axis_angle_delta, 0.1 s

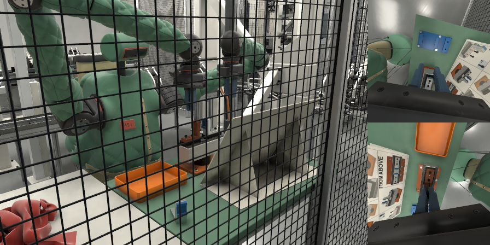R 490 24 1058, 0 0 -100, -92 -39 0, 4. L 456 276 1066, 0 0 -100, 100 -1 0, 25. Camera 1281 -689 1310, -73 63 -28, 66 75 -2

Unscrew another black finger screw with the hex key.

right position: 0.0 -0.1 -0.4; rotation: 0.26 0.14 0.96 0.1; gripper: 0.0
left position: 0.0 0.0 0.0
